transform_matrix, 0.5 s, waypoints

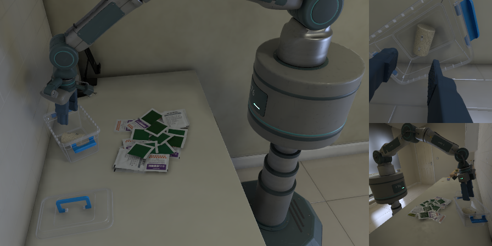R 811 2 886, 23 -8 -97, 32 95 0, 55. Camera 567 872 1514, -13 -77 -62, -99 17 0
matrix: -0.919 0.319 0.230 0.811 0.309 0.948 -0.081 0.002 -0.244 -0.004 -0.970 0.886; gripper: 0.055

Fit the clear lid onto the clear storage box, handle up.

matrix: -0.946 0.228 0.229 0.798 0.228 0.973 -0.028 0.104 -0.229 0.026 -0.973 0.930; gripper: 0.044
